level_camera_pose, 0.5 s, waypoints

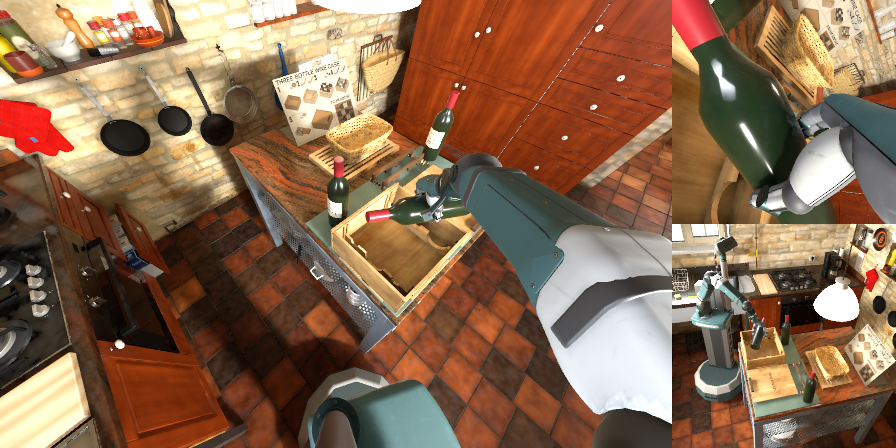R 254 474 384, 32 95 0, -29 10 95, 68, tips 16 9 125, 21 93 127, 4 91 126. Base. Head 75 55. Camera 1641, 0 82 57, 100 0 0
R563618346532595500471510595068t500500500i500500500m500500500 B500500500 E500500

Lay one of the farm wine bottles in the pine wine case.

R570621337552585499443536574053t499532494i500489501m500484498 E499500
